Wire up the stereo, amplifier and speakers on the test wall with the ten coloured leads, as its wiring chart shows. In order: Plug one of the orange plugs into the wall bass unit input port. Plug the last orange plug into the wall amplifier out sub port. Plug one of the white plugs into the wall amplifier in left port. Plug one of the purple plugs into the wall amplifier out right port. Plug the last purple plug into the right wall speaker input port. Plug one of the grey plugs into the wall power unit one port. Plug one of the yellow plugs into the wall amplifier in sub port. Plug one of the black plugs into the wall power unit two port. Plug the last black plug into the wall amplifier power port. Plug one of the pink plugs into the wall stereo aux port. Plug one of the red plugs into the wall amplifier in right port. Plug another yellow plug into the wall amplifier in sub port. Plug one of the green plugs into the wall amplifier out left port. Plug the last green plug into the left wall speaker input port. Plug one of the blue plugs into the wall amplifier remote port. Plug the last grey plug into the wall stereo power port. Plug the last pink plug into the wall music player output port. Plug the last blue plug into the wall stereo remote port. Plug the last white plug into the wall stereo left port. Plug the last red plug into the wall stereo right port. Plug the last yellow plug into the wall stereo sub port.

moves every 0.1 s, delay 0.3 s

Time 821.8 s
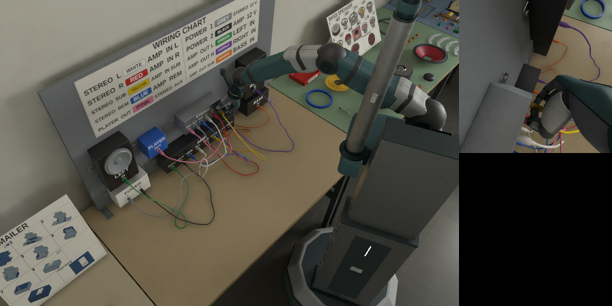C551 R488785538427566485556572541000t517537605i519556608m506545562e579685496

hold
R499499501
R500499499t504516491i504482488
R501499499t504514492i504484489
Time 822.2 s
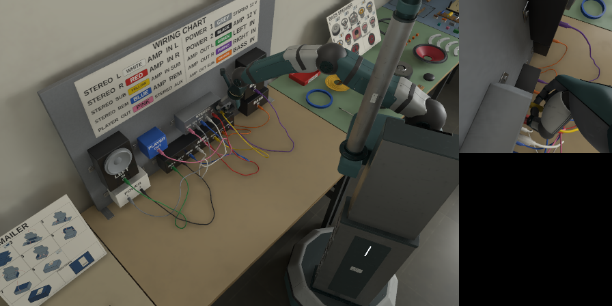C551 R488785538427566485556572541000t517537605i519556608m506545562e579685496

R501499499t503513493i503485490
Rt502512494i503486491
R500499500t501509496i502489494
Rt500503499i500496498
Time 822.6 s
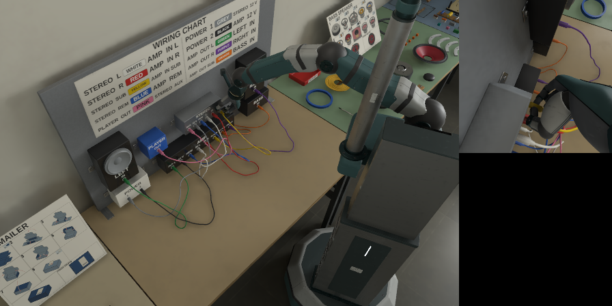C551 R488785537426566485556572541000t518536606i519556608m506545562e580685496

Rt500499500i500501500
Rt501497500i500502500
Rt501495500i500504499
R500500500t500492500i499508499m500499505
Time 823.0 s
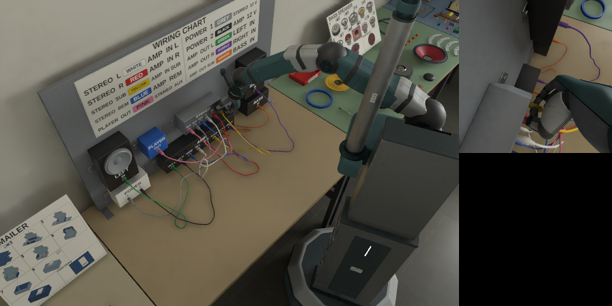C551 R488785537426566485556572541001t518535606i518557609m506545562e580685496

Rt499496500i499508498m500499506
Ri499505499m500501507
R501499500500500500500i500501500m500500506
R504496501i500499501m500500505
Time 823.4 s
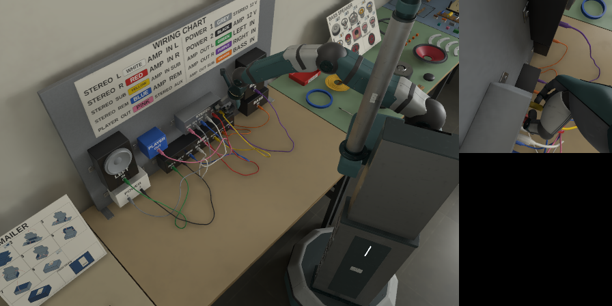C551 R488785537426566485556572541010t518529606i518564608m506544565e580685496

R508493501500501500500i500498501m500499504
R512490502
R514488503500501500500i500499500
R514488502500501500500
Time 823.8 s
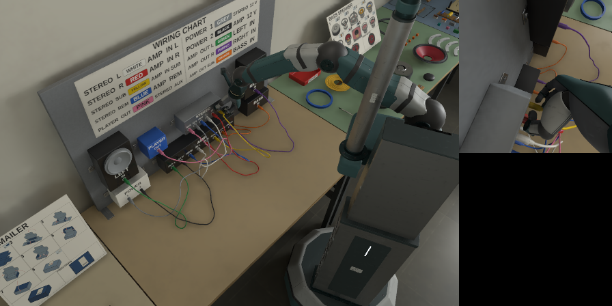C551 R489784538426566485556572541011t517529606i517566608m506544573e580684496

R511490502500501500500
R507494501
hold
hold
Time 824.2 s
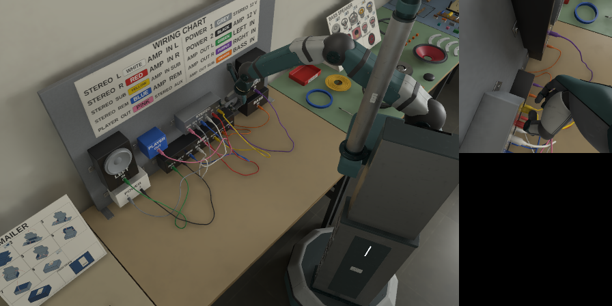C551 R495779539426566486556572540010t517529606i517565608m506543574e583677496

hold
R502501499502500503500
R504503498503499506500
R500507496504498507500
R493511495504498506500
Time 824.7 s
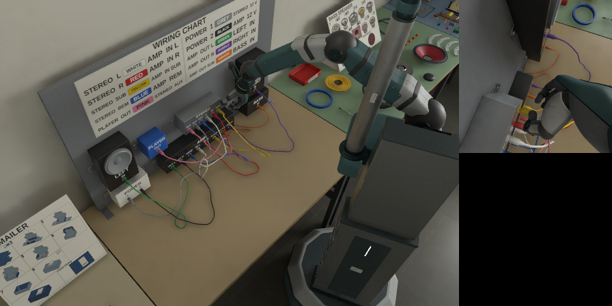C551 R496778539426566487557572540010t517529606i517565608m506543574e584675496

R488513496502498503500
R486512497501498501500
R488509498
R492506498
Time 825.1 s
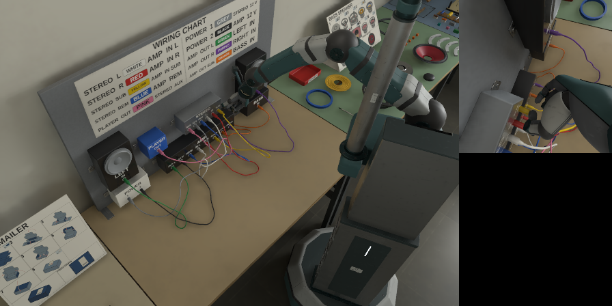C551 R495781537421560488549574545010t517529606i517565608m506543574e584674495

R496502499
hold
hold
Rt501504501i501495500
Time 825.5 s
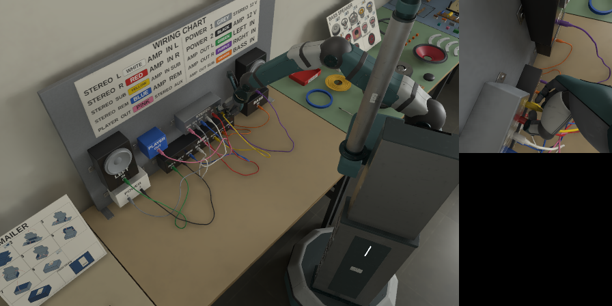C551 R490785536420559487548575547010t517529606i517565608m506543574e581679495

R500500500
Rt500504500i500495500
Rt500503500i501495500
Ri501495500
Rt500502500i501495500
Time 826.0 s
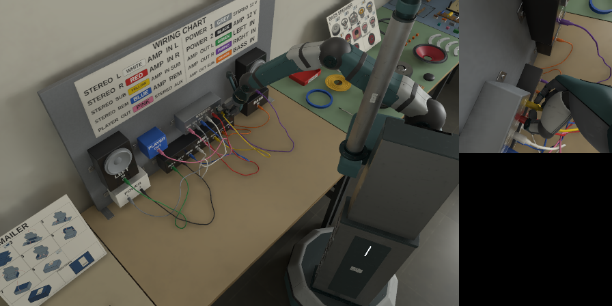C551 R489785536420559487547575547006t518531607i518562608m506543574e581680495

Rt500501498i500496497
Rt501509494i502490493m500500497
Rt502517489i503484488
Rt502518489i503483488m500500497
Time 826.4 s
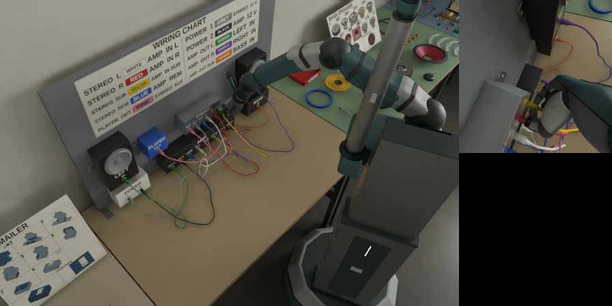C551 R489785536420559487547575547002t518534607i519557609m507543574e581680495

Rt502519490i503481488m500500497
Rm500500497
Rm500500497
Rt502518489m500500497
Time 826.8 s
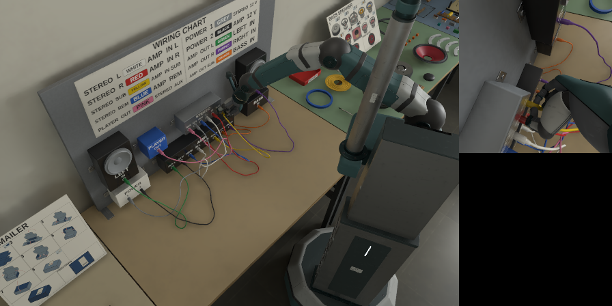C551 R489786536420559487548575547000t518536605i520556607m507544571e581680495

hold
Rm500500497
hold
R501499500
